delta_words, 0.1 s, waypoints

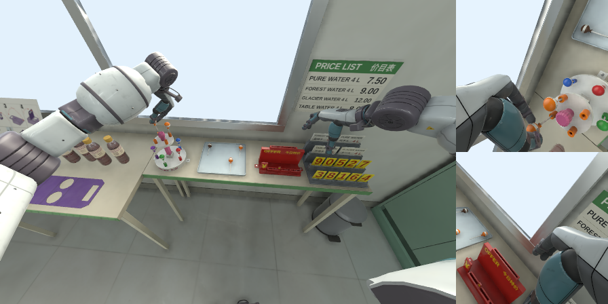R 360 413 456, -3 99 10, -30 -10 95, 119, tips 21 -14 152, 30 130 154, 6 130 154. L -340 421 593, -64 71 -29, -12 -47 -87, 7, tips 23 -39 153, 23 -78 155, 9 -55 81. Base. Camera 678, 0 74 68, 100 0 0

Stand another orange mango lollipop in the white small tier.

Rt500500500i500500500m500500500 L up 1 close 7t500495499i500505499m500500500 B500500500
